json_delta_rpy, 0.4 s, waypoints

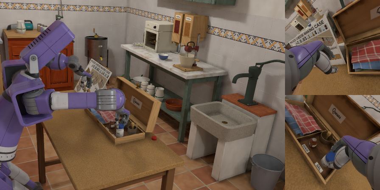R 558 -74 91, -6 2 -100, 90 44 -5, 35, tips 14 21 124, 23 71 125, 6 72 125, -11 43 56. L 515 393 173, 0 0 -100, -92 -40 0, 36, tips 15 -21 124, 21 -72 126, 4 -72 126, -12 -73 121. Base. Camera -151 -1452 877, 49 80 -35, 86 -50 8

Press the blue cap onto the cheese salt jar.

{"right": {"position": {"x": 0.1, "y": 0.1, "z": -6.8}, "grip": 0.21, "thumb": {"thumb_x": 2.3, "thumb_y": 27.9, "thumb_z": -8.0}, "index": {"index_x": -1.6, "index_y": -12.7, "index_z": -2.9}, "middle": {"middle_x": -0.5, "middle_y": -14.2, "middle_z": -5.2}, "ring": {"ring_x": 0.5, "ring_y": -0.4, "ring_z": 0.3}}, "left": {"position": {"x": 0.3, "y": 0.3, "z": -0.4}, "grip": 0.37, "thumb": {"thumb_x": -0.1, "thumb_y": 0.3, "thumb_z": 0.0}, "index": {"index_x": 0.5, "index_y": 0.1, "index_z": 0.0}, "ring": {"ring_x": -0.4, "ring_y": 0.7, "ring_z": 0.4}}}
